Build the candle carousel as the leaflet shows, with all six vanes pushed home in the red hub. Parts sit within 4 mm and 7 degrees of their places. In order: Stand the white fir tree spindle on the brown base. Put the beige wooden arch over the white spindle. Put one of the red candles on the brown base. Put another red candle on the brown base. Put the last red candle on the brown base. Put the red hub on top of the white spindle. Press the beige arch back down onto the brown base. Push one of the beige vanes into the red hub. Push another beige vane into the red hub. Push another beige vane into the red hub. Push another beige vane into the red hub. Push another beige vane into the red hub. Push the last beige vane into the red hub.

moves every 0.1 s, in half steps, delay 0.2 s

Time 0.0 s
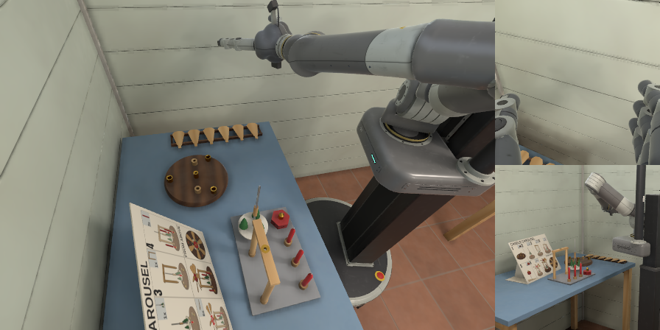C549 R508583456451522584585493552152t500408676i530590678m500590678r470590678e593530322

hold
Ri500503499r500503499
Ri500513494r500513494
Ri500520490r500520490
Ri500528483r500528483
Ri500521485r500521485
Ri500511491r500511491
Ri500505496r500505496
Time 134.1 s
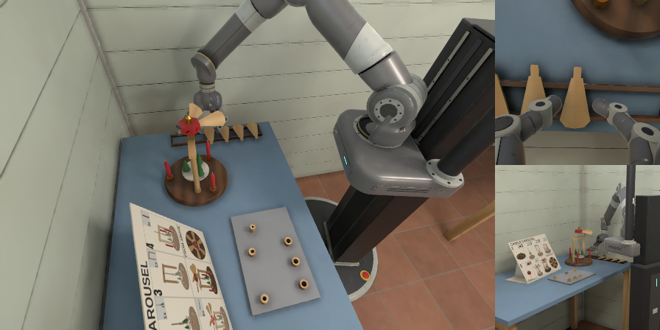C549 R471680455501599483403497477042t500466676i530625657m500531678r470622659e540544445

R500522500
R500522500500500500500
R500518500
R502510499
hold
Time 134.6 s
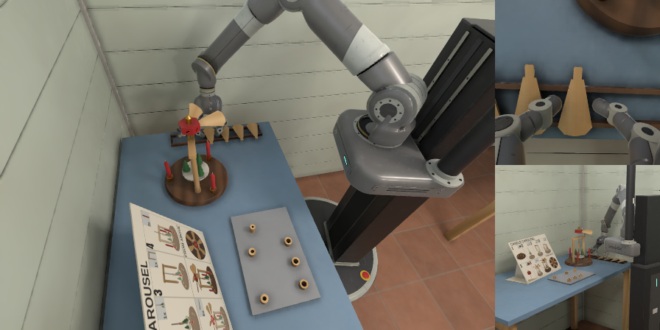C549 R471685455501598482403497477042t500466676i530625657m500531678r470622659e538548446

R500500500
Rt500504500m500495500r500502498
Rt500505500
Rm500495500
Rt500505500m500495500r500503497
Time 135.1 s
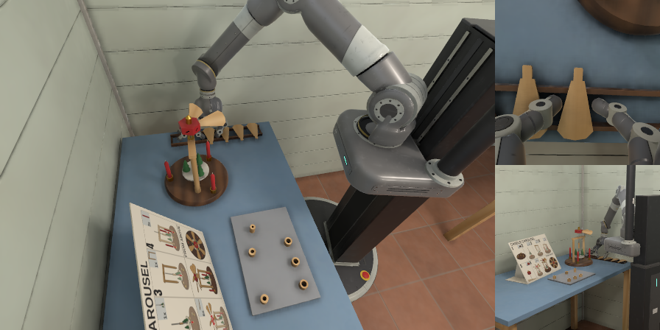C549 R471687455501598482403497477038t500467676i530625657m500529678r470622660e537548446

Rt500505500m500495500
Rt500501500m500497499
Rt500503499i500497503m500493498r500501499
Ri500493506m500493497r500497502
Rt500505499i500491507m500492498r500495504
Ri500492506r500496503
Ri500492506r500499501
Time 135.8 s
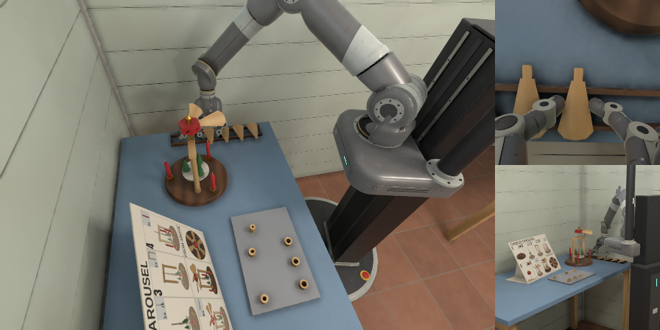C549 R471687455501598482403497477030t500471676i530622659m500525678r470618663e537548446

Ri500492505r500499500
Ri500492505m500492498
R500498500t500506498i500493504r500499500
R500484500i500492504r500494504
R500466500500502500500r500492505
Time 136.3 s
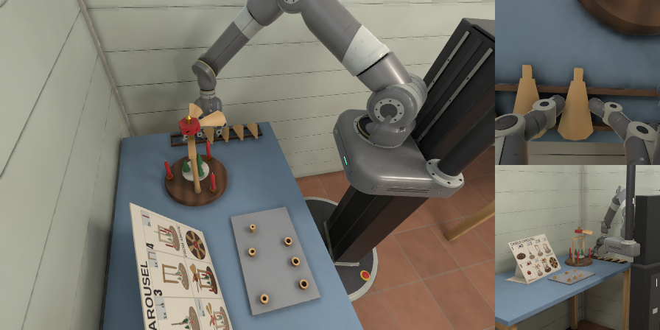C549 R471687455501598482403497477030t500471676i530608669m500525678r470612667e537548446

R503446497503508497500
R506432495505514496500
R508428491508524494500t500505499i500499501r500497502
R511432485509532492500
R514438483512534493500
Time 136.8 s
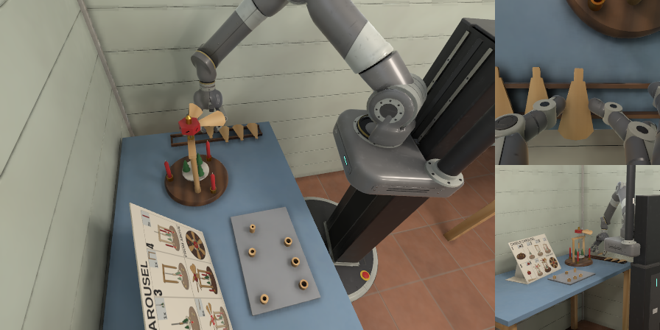C549 R472676454501599484402498482030t500472676i530601673m500525678r470604672e540540442

R519444482512534493500
R523448478512534493500
R525450474513534494500
R527454470515534496500
R529456469512534495500
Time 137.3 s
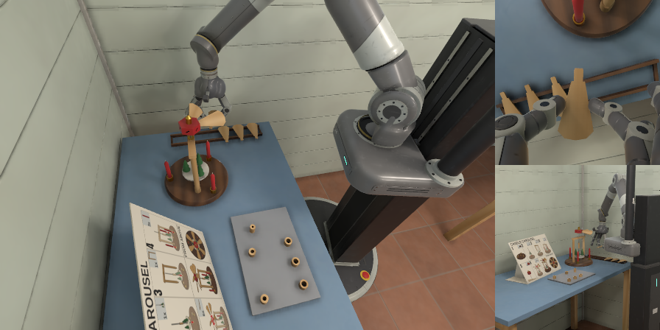C549 R477659450503600494401504514030t500472676i530600674m500525678r470602673e545526428

R533460468512534495500
R534464466513534497500
R535468461514534499500
R534470459514534499500
R534474459513534500500
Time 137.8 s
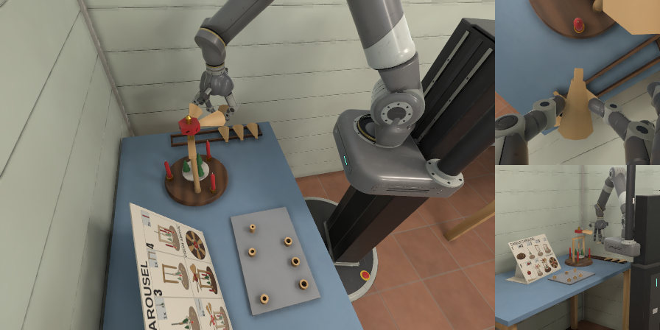C549 R485647441505600505412502547030t500472676i530600674m500525678r470602674e552514413

R535476458514534501500
R536476455514534501500
R533478452514534501500
R533482452514534501500
R533482452515534503500
